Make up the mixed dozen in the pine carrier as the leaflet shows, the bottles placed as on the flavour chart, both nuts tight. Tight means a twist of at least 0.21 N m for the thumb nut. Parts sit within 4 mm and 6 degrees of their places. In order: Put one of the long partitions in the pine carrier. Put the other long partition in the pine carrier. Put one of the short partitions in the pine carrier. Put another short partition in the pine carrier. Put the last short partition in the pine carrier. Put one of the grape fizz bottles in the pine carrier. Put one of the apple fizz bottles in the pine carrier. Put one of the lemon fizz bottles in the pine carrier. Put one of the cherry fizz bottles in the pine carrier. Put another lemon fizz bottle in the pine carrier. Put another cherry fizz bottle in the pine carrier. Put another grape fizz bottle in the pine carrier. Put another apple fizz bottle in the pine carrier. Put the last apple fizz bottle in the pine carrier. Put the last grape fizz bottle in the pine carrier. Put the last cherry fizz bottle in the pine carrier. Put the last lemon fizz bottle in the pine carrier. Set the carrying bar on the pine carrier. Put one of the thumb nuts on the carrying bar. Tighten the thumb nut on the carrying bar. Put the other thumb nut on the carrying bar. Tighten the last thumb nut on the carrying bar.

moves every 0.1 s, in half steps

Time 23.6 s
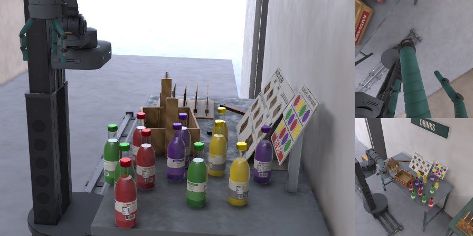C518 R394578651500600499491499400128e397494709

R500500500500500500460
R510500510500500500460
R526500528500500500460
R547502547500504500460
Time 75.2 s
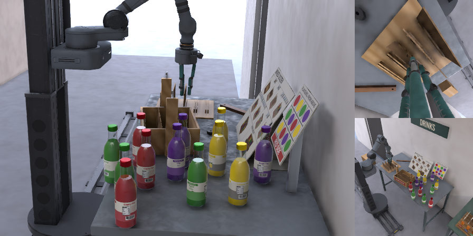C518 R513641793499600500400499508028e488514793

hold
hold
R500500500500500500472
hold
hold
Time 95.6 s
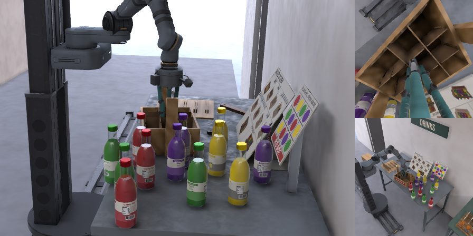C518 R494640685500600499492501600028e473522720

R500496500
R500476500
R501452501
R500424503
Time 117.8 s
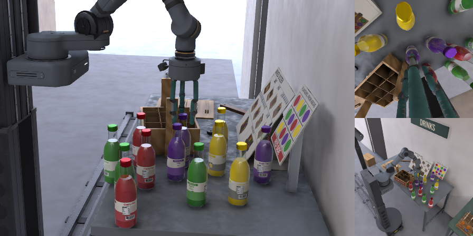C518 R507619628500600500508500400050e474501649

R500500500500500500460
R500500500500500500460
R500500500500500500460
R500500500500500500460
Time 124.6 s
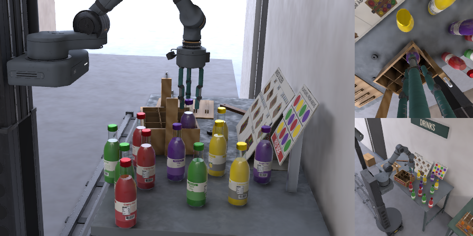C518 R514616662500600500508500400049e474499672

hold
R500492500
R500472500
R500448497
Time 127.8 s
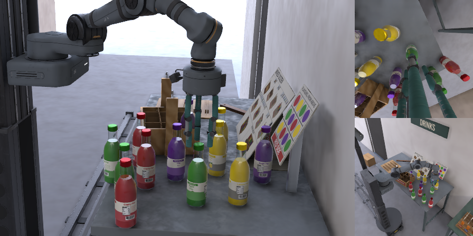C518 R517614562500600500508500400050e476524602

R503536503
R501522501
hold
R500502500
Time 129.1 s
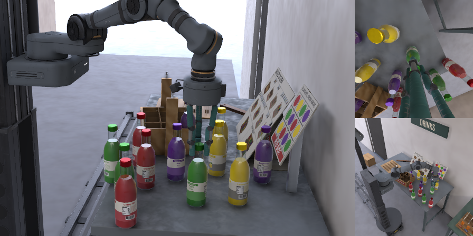C518 R517619562500600500508500400029e477527602

R501500499
R501486499
R501464499
R500434506
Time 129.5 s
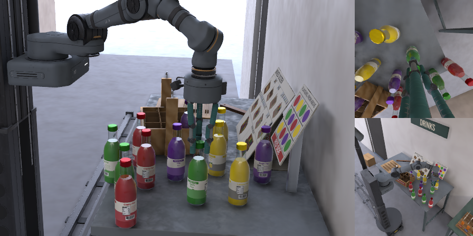C518 R517616562499600500508500400029e477525602

R498408517
R497396535
R497394555e487436551
R498396572
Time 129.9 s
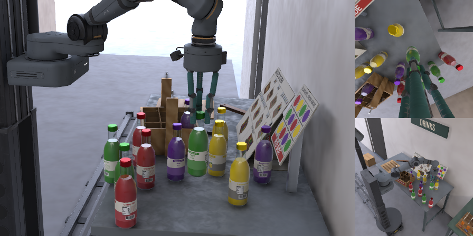C518 R517595569500600500508500400029e474513609

R497402585
R495410592
R496416598
R494424602
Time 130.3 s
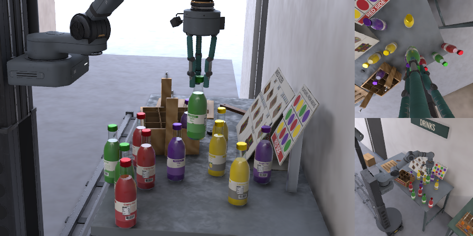C518 R516575589500600499508499400029e469499625

R494430608
R495436613
R495440616
R495446619
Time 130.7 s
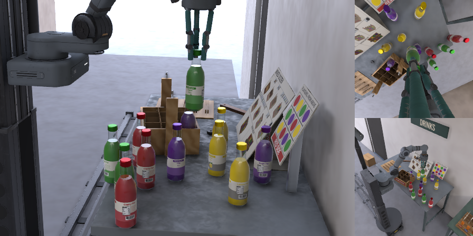C518 R515561613500600499508499400029e463490641

R493454620
R493462623
R495470625
R495480625
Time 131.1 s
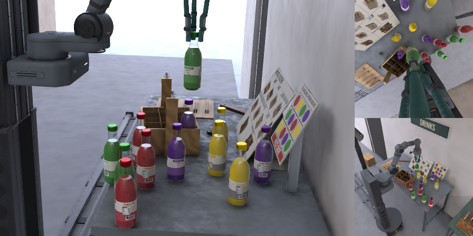C518 R514553639500600499508499400029e458486657

R493492626e482494571
R492508625
R493526620
R494554602
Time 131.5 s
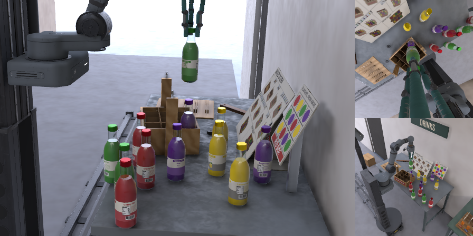C518 R513555667500600499508499400029e454484672

R496584574
R498600542
R498602514
R499590499
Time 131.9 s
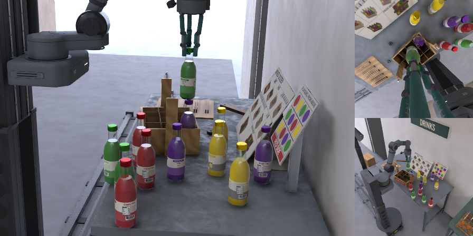C518 R513576678501600500508500400029e456486678

R497570497
R500546497
R500524497
R499510499
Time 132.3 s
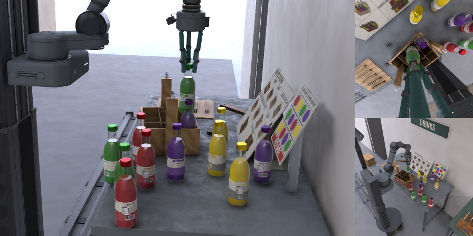C518 R513588678500600500508500400029e460488679

hold
hold
hold
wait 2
R501510499
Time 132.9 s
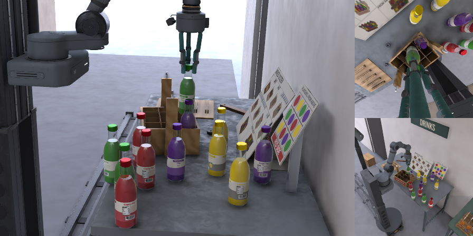C518 R513589678500600500508500400029e460488679

R501520499
R499520499
R500514500
R500510500
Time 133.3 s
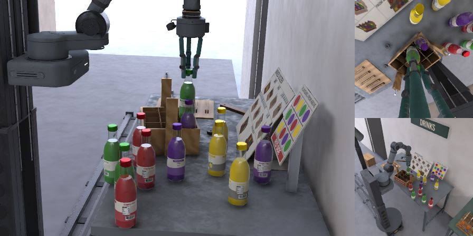C518 R513593678500600500508500400029e462489679

R497510500
R497512500
R500516500
R500524500
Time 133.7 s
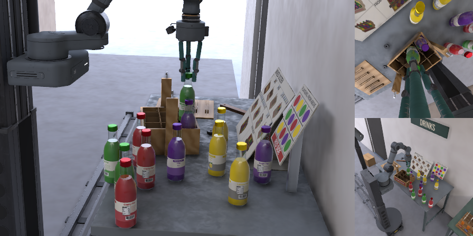C518 R513597678500600500508500400029e464490679

R500532500
R499540501
R499546499
R499548499
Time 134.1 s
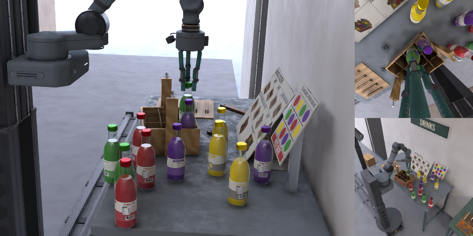C518 R513606678500600500508500400029e469493679

R499546499
R499538501
R499528501
R500516500
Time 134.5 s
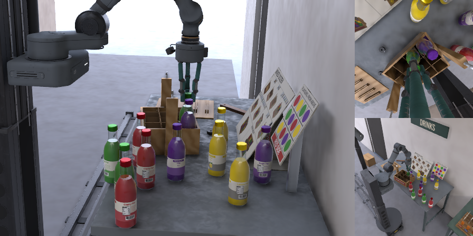C518 R513615678500600500508500400029e474497679

R499506499
R499502499
hold
hold
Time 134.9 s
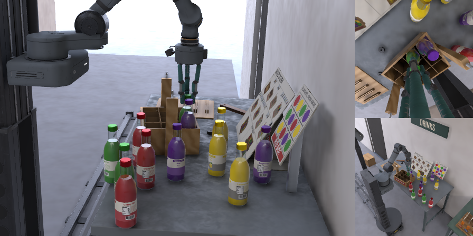C518 R513617678501600500508500400029e475498679

R500498500
hold
R500498500
hold
R500500500500500500521
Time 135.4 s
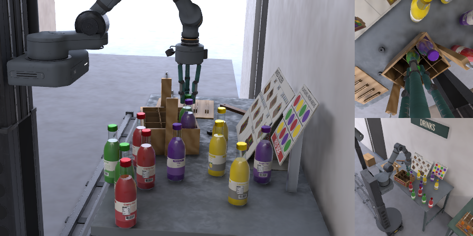C518 R513617678500600500508500400029e474498679

hold
hold
hold
hold
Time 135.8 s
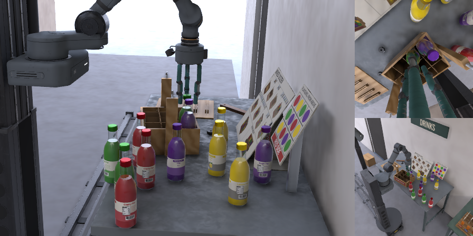C518 R513617678500600500508500400050e474498679

hold
hold
R500486500
R500466500
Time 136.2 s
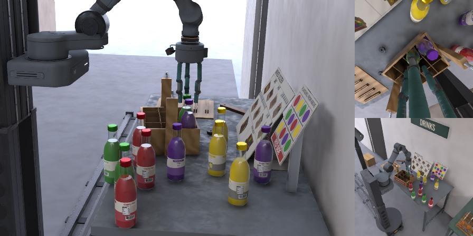C518 R513614678500600500508500400050e474497679

R504444496
R511430488
R532444464
R555470436
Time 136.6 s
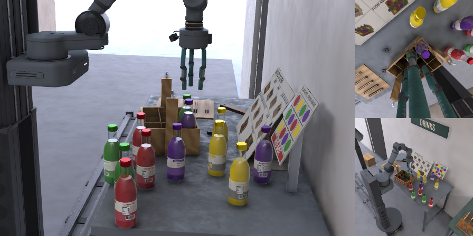C518 R518602672501600500508500400050e469493677

R570492420
R573504417
R566510425
R560516433
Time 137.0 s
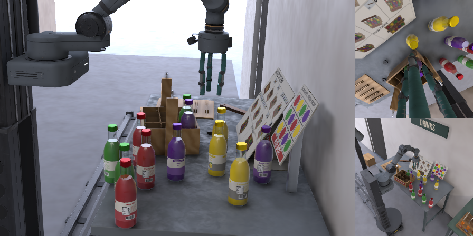C518 R532602655499600500508500400050e480500665

R548520446
R536522459
R521518478
R508512491
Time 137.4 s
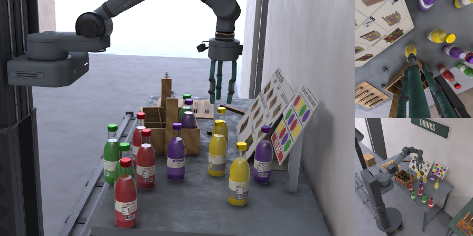C518 R539607648499600500508501400050e487508658

hold
R500502500
hold
hold
hold
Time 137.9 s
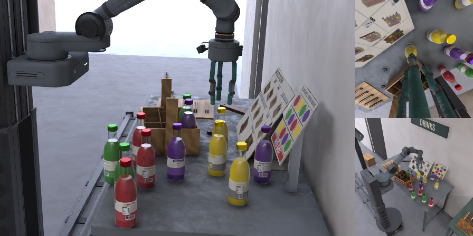C518 R539607647500600500508500400050e487508658

R504516501
R506536503
R507546501
R507546501
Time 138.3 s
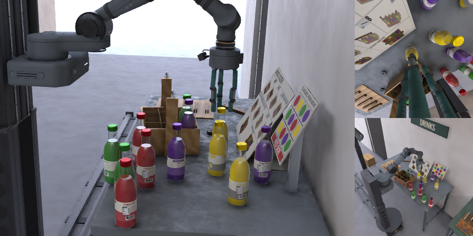C518 R540615648500600500508500400050e490512658

R506536503
R504522501
hold
R500502500
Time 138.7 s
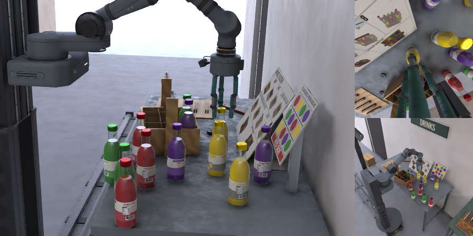C518 R541619648500600500508500400050e492515658

hold
hold
R500498500500500500460
R500500500500500500460
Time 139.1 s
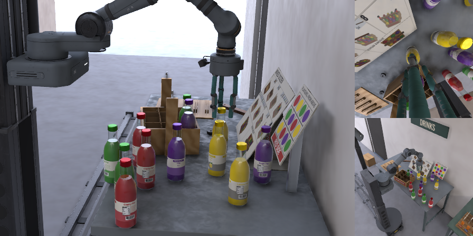C518 R541619648500600500508500400049e492515658

R500500500500500500460
R500500500500500500460
R500500500500500500465
hold
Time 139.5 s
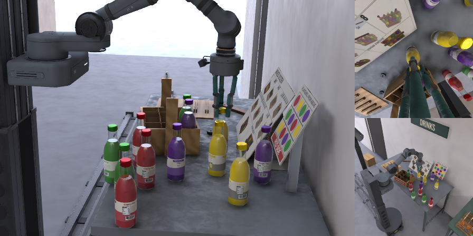C518 R541619648500600500508500400029e492515658

hold
hold
R500496500
R500474500
R500446500
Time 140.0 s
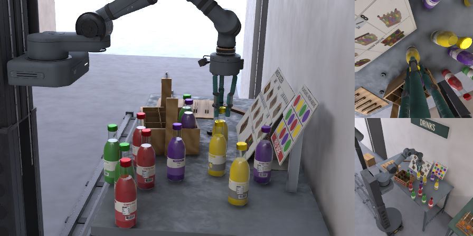C518 R541617648500600500508500400029e491514658

R499418504
R492398512
R482386525
R473380540
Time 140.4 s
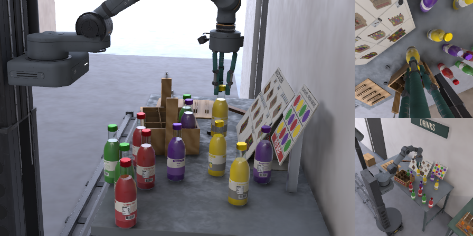C518 R539597651500600500508500400029e484504660

R466384553
R461388562
R455394568
R451402575
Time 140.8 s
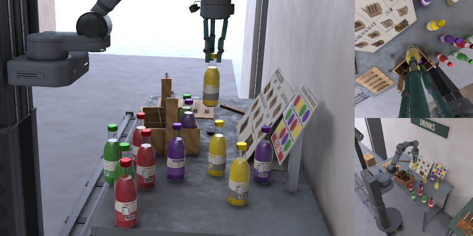C518 R531572664500600500508500400029e472493667

R446410581
R441422588
R437448595
R436482596e445480555
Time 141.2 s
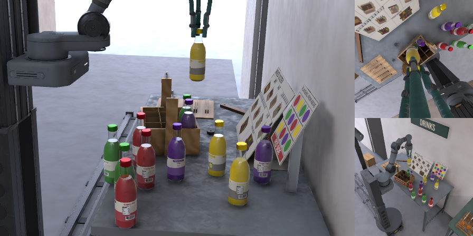C518 R518556682501600500508500400029e459487677

R451540572e460488545
R473592540
R490610513
R497604500
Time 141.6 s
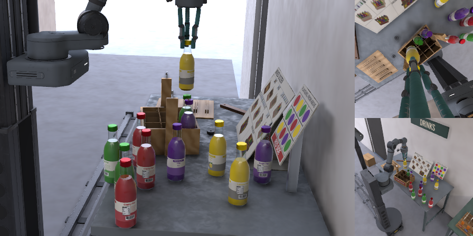C518 R511572693501600500508500400029e454485684

R497584497
R497560500
R499536499
R501518499499500501500
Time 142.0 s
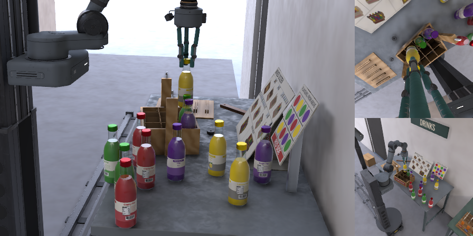C518 R511587693500600501508500400029e459487685

R501504499
hold
hold
R499498499
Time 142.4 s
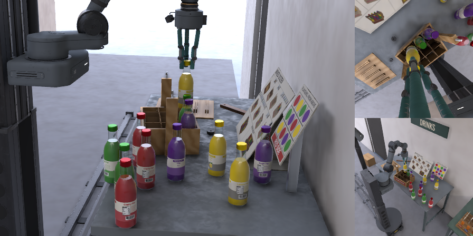C518 R511588693500600500508500400029e459488685

hold
hold
hold
R499512501
R497526503
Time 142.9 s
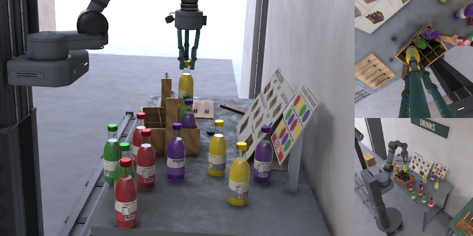C518 R511589693500600500508500400029e460488685

R497524503
R499514501
R500508500
R497510500
